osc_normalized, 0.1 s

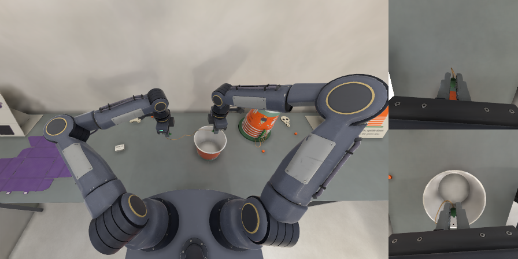R 441 -107 215, 0 0 -100, -99 -15 0, 10. L 436 136 197, 0 0 -100, 100 -3 0, 10. Base. Head 0 54. Camera 46 0 777, 58 0 -81, 0 -100 0

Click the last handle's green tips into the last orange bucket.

[-0.025, -0.016, 0.006, 0.001, 0.001, 0.064, 1.00, -0.017, -0.011, 0.036, 0.001, -0.001, -0.112, 1.00, 0.000, 0.000, 0.000, 0.000, 0.000]
